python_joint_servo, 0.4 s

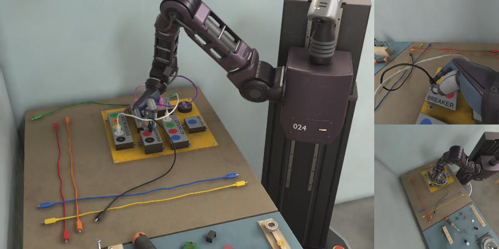R joints 165 37 79 131 -92 -72 -96, 179 -456 80, 58 44 -69, 50 -86 -12, 2, tips 13 29 105, 13 49 106, 5 38 53, -9 36 47, -19 35 43. Torso joints 503. Base. Camera 1254 -65 829, -81 -21 -55, -24 97 -1
arm.servo_j([2.888, 0.639, 1.380, 2.280, -1.614, -1.261, -1.684])
arm.gripper.move(0.002)
arm.move_thumb(0.013, 0.029, 0.105)
arm.move_index(0.013, 0.049, 0.106)
arm.move_middle(0.005, 0.038, 0.053)
arm.move_ring(-0.009, 0.036, 0.047)
arm.move_little(-0.019, 0.035, 0.043)
torso.move(0.503)
base.move(0.000, 0.000, 0.000)

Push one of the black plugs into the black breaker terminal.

arm.servo_j([2.884, 0.622, 1.377, 2.277, -1.624, -1.266, -1.662])
arm.gripper.move(0.000)
arm.move_thumb(0.014, 0.035, 0.103)
arm.move_index(0.014, 0.042, 0.103)
arm.move_middle(0.005, 0.037, 0.056)
arm.move_ring(-0.009, 0.035, 0.049)
arm.move_little(-0.018, 0.034, 0.044)
